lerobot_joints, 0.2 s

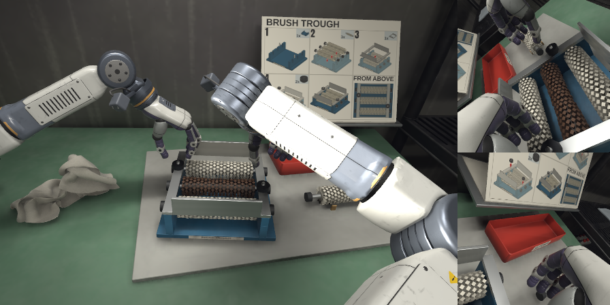R joints 96 49 -75 110 57 -107 92, 576 -259 167, 13 2 -99, 75 -65 8, 39, tips 15 20 124, 21 74 125, 4 74 125, -12 75 122, -28 76 109. L joints 87 14 -64 74 90 -78 -17, 595 -53 138, 0 0 -100, -26 97 0, 40, tips 15 -20 124, 21 -74 125, 4 -74 125, -12 -75 122, -28 -76 110. Torso joints 573. Base. Camera 77 -231 507, 82 9 -56, 13 -99 4
{"right_j1.pos": 96.2, "right_j2.pos": 49.0, "right_j3.pos": -75.1, "right_j4.pos": 109.5, "right_j5.pos": 56.6, "right_j6.pos": -107.1, "right_j7.pos": 91.7, "right_grip.pos": 41, "right_thumb_x.pos": 15.1, "right_thumb_y.pos": 20.1, "right_thumb_z.pos": 123.9, "right_index_x.pos": 21.0, "right_index_y.pos": 74.1, "right_index_z.pos": 125.4, "right_middle_x.pos": 4.0, "right_middle_y.pos": 74.4, "right_middle_z.pos": 125.2, "right_ring_x.pos": -12.5, "right_ring_y.pos": 74.6, "right_ring_z.pos": 121.8, "right_little_x.pos": -27.6, "right_little_y.pos": 76.5, "right_little_z.pos": 109.5, "left_j1.pos": 86.6, "left_j2.pos": 13.7, "left_j3.pos": -64.1, "left_j4.pos": 73.7, "left_j5.pos": 89.9, "left_j6.pos": -77.7, "left_j7.pos": -16.9, "left_grip.pos": 41, "left_thumb_x.pos": 14.8, "left_thumb_y.pos": -19.5, "left_thumb_z.pos": 124.3, "left_index_x.pos": 21.0, "left_index_y.pos": -74.0, "left_index_z.pos": 125.2, "left_middle_x.pos": 4.1, "left_middle_y.pos": -74.3, "left_middle_z.pos": 125.0, "left_ring_x.pos": -12.4, "left_ring_y.pos": -74.9, "left_ring_z.pos": 121.7, "left_little_x.pos": -27.5, "left_little_y.pos": -76.5, "left_little_z.pos": 109.5, "t1.pos": 572.8, "forward.pos": 0.0, "left.pos": 0.0, "turn_left.pos": 0.0}

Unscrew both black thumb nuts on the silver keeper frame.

{"right_j1.pos": 99.8, "right_j2.pos": 48.5, "right_j3.pos": -81.5, "right_j4.pos": 109.2, "right_j5.pos": 63.6, "right_j6.pos": -109.2, "right_j7.pos": 95.0, "right_grip.pos": 41, "right_thumb_x.pos": 15.2, "right_thumb_y.pos": 19.8, "right_thumb_z.pos": 124.0, "right_index_x.pos": 21.0, "right_index_y.pos": 74.8, "right_index_z.pos": 125.5, "right_middle_x.pos": 4.0, "right_middle_y.pos": 74.3, "right_middle_z.pos": 125.2, "right_ring_x.pos": -12.5, "right_ring_y.pos": 74.2, "right_ring_z.pos": 121.7, "right_little_x.pos": -27.6, "right_little_y.pos": 76.5, "right_little_z.pos": 109.4, "left_j1.pos": 86.5, "left_j2.pos": 13.7, "left_j3.pos": -64.1, "left_j4.pos": 73.6, "left_j5.pos": 89.9, "left_j6.pos": -77.6, "left_j7.pos": -17.0, "left_grip.pos": 41, "left_thumb_x.pos": 14.9, "left_thumb_y.pos": -19.2, "left_thumb_z.pos": 124.8, "left_index_x.pos": 21.0, "left_index_y.pos": -73.6, "left_index_z.pos": 125.3, "left_middle_x.pos": 4.1, "left_middle_y.pos": -74.6, "left_middle_z.pos": 125.7, "left_ring_x.pos": -12.5, "left_ring_y.pos": -75.0, "left_ring_z.pos": 121.7, "left_little_x.pos": -27.5, "left_little_y.pos": -76.4, "left_little_z.pos": 109.5, "t1.pos": 573.5, "forward.pos": 0.0, "left.pos": 0.2, "turn_left.pos": 0.0}
